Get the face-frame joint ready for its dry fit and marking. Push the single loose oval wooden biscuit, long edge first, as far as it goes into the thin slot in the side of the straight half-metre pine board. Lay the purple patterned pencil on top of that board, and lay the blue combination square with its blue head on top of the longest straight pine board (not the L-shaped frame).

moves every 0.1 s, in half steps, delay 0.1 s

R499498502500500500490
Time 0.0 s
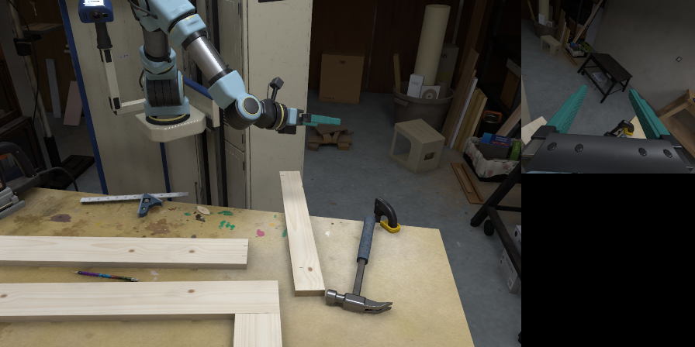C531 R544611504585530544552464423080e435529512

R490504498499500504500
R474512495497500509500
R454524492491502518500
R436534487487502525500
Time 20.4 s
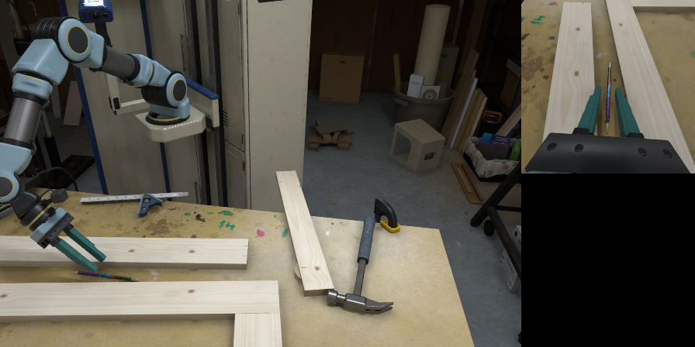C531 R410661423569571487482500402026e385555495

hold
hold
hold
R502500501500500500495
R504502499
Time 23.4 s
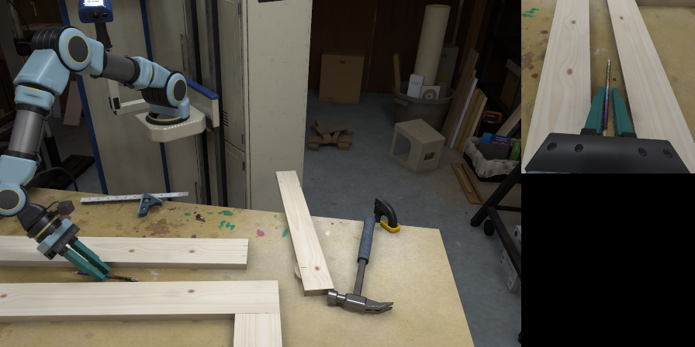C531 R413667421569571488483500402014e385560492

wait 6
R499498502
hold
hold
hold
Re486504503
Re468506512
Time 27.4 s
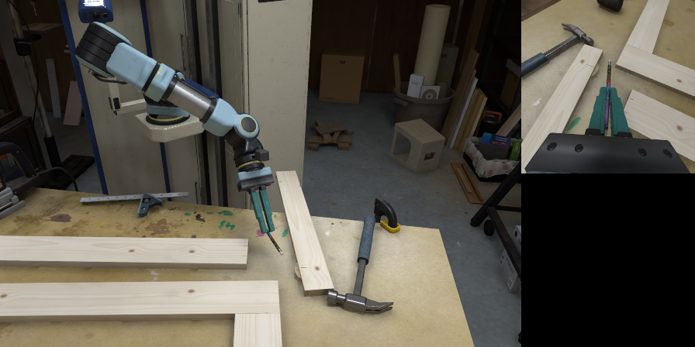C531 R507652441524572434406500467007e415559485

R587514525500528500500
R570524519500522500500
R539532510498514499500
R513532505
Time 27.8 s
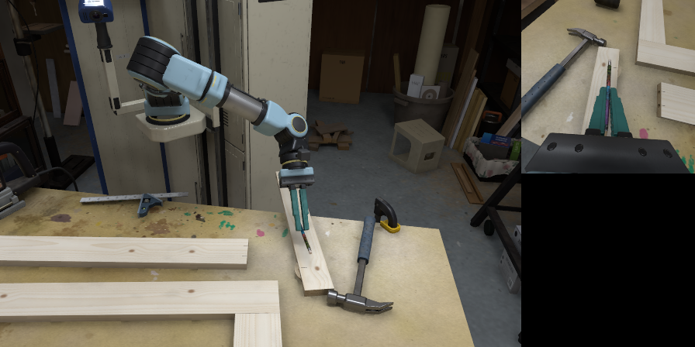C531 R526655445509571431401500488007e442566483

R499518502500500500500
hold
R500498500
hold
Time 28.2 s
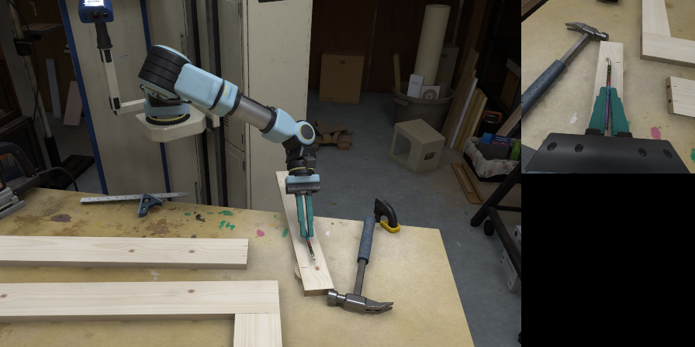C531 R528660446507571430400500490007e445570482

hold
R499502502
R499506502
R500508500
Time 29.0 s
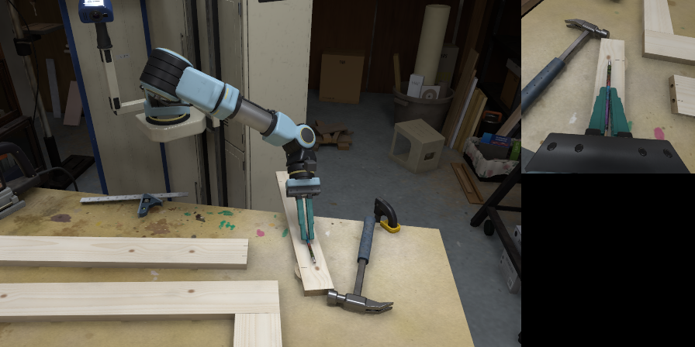C531 R528662446507571430400500490007e446572482

R499498502
hold
hold
R498498499
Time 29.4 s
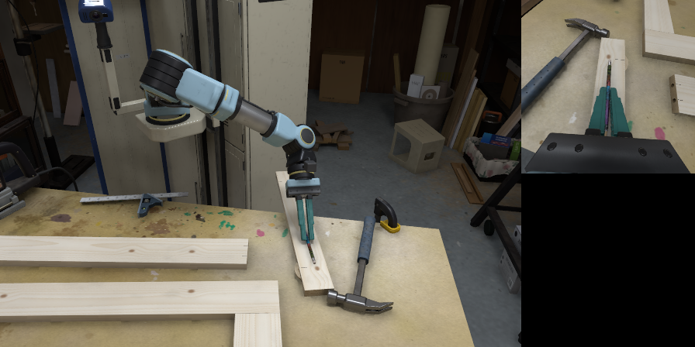C531 R528663446507571430401500490007e446572481

hold
hold
R499498502500500500517
hold
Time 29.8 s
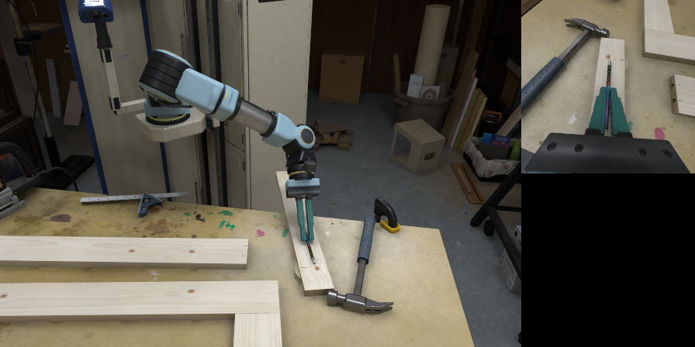C531 R528663446507571430400500490007e446572481

hold
hold
hold
hold
R499480502
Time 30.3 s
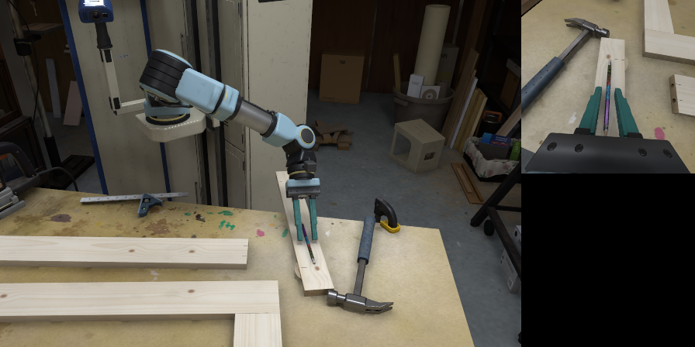C531 R528663446507571430401500490024e446572481

R498460506
R492438510
R482426515504500501540
R454438526510502502540
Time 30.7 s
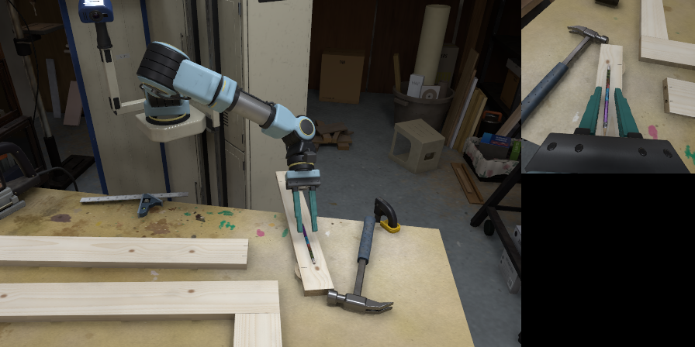C531 R528655447507571430401500490024e444567483

R426460534516502502540
R409484539519500501540
R402500541521500501534
R398508539522500504500
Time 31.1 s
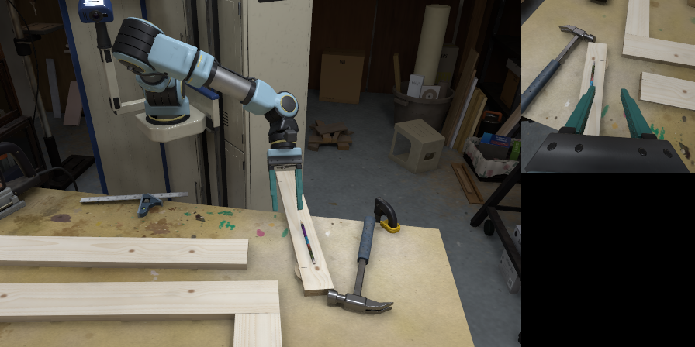C531 R516645453506577437400500491048e429555487

R398508539522500504500e405482516
R398508541523500502500
R399508542523500502500
R399508542523500502500
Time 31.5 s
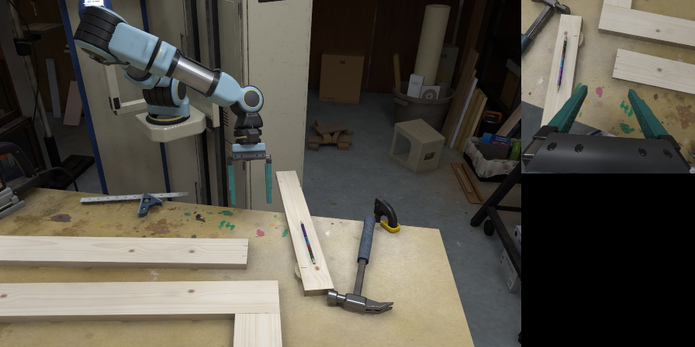C531 R491647463505587451400500490078e408550491

R399508542525500503500e404496535
R399508542524502505500e404502535
R401506543522502504500e406504542
R399506542523500502500
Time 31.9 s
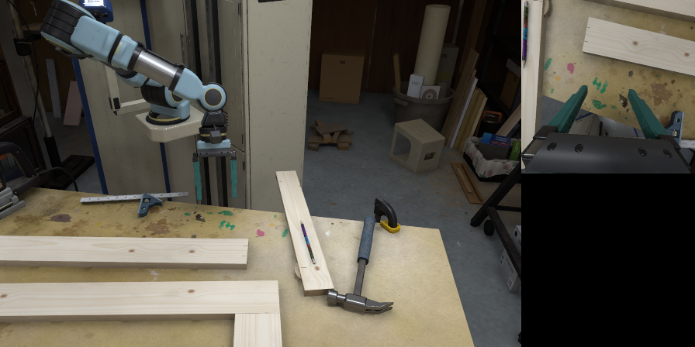C531 R469649472503594467400500491078e387548500

R399506542523500502500
R401506543522500504500
R401506543522500504500e415520558
R405510540521500501500e419528558
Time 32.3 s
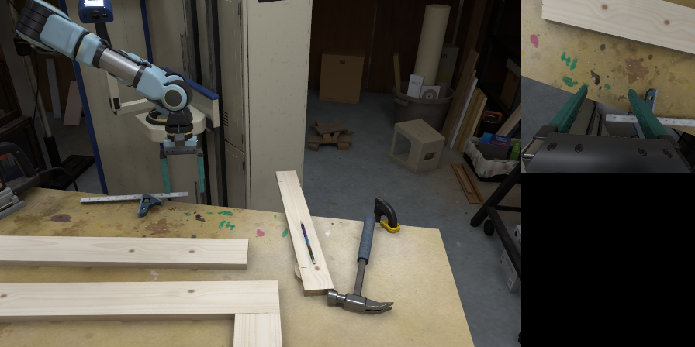C531 R447650482502599483400500491078e366550512

R409514539521500501500e428526557
R427530531516500504500e450526537
R449544522512500502500e470528512
R474544512e485524494
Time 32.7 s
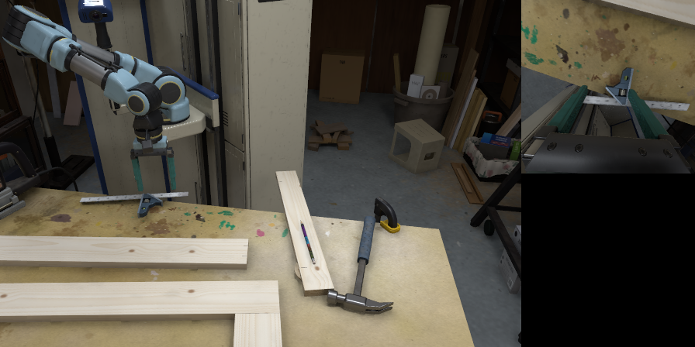C531 R429653489501600496400501491078e351556524

R492534504e497520484
R500518500
hold
hold
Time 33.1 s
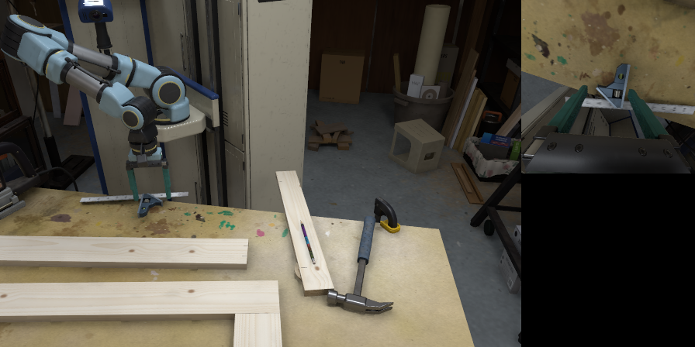C531 R424662491501600500400501491078e349560523

hold
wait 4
R500502500
R496504501
R493506502500498500500
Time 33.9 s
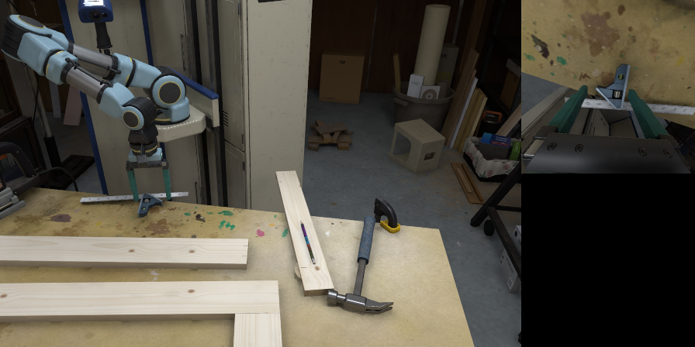C531 R424663491500600500400500491078e349560522

R493506502
R496506501
R497508501
R499510502
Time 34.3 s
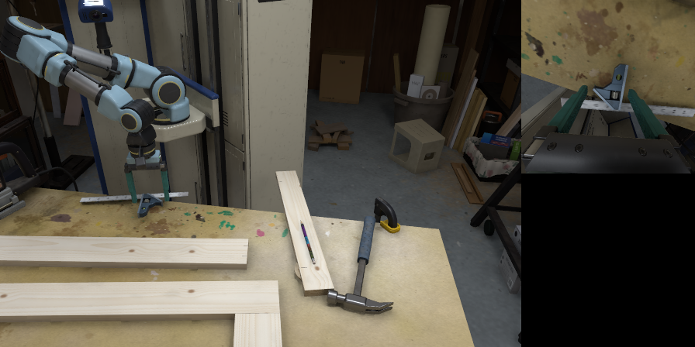C531 R423664491500600500401500490078e348561523

R500510500
R500508500
R500508500
R499510502
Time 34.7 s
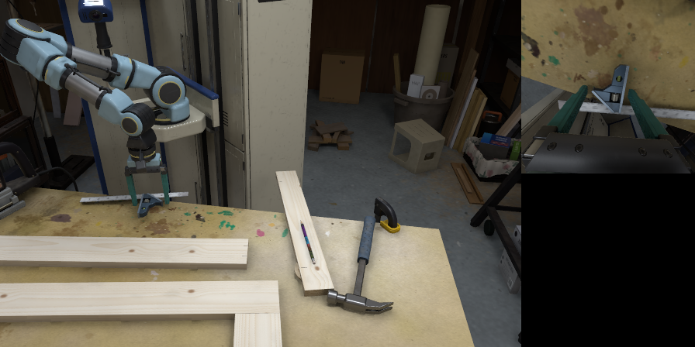C531 R423667491500600500401500490078e348562522

R499510502
R502510501
R502510501
R500508500
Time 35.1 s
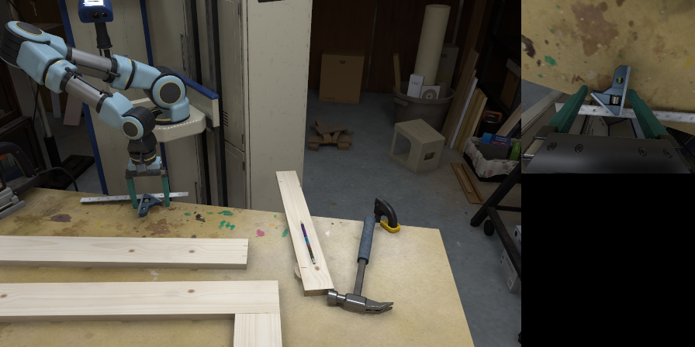C531 R423669491500600500401500490078e348564520

R500498500
hold
hold
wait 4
R499496502500500500460
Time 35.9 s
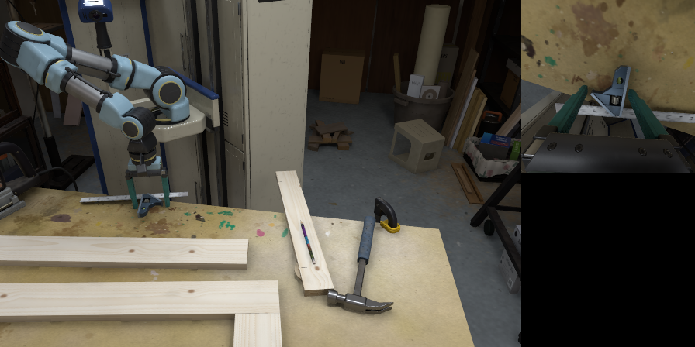C531 R422669491500600500401500490078e348564520

R499496502500500500460
R500498500500500500460
R500498500500500500460
R500498500500500500490
